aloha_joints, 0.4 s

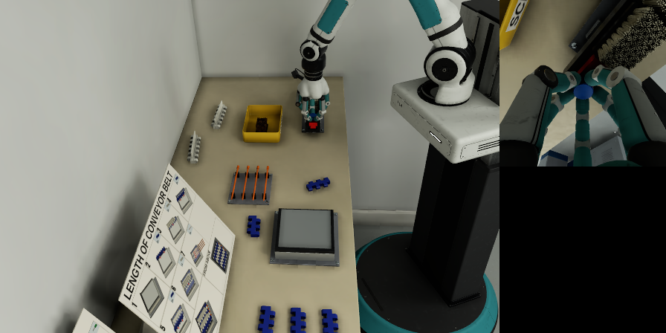R joints 47 25 127 0 28 171, 336 -301 82, 0 0 -100, -78 62 0, 20, tips 0 -18 146, 17 -6 146, 11 15 147, -11 15 146, -17 -6 146. Torso joints 764. Base. Camera 942 1064 1056, -20 -75 -62, -95 31 -6
[0.829, 0.438, 2.219, -0.005, 0.483, 2.989, 0.13, 0.000, -0.018, 0.146, 0.017, -0.006, 0.146, 0.011, 0.015, 0.147, -0.011, 0.015, 0.146, -0.017, -0.006, 0.146, 0.764, 0.000, 0.000, 0.000]

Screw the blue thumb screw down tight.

[0.829, 0.436, 2.219, -0.008, 0.486, 2.966, 0.14, 0.000, -0.019, 0.146, 0.018, -0.006, 0.146, 0.011, 0.016, 0.147, -0.011, 0.016, 0.146, -0.018, -0.006, 0.146, 0.764, 0.000, 0.000, 0.000]
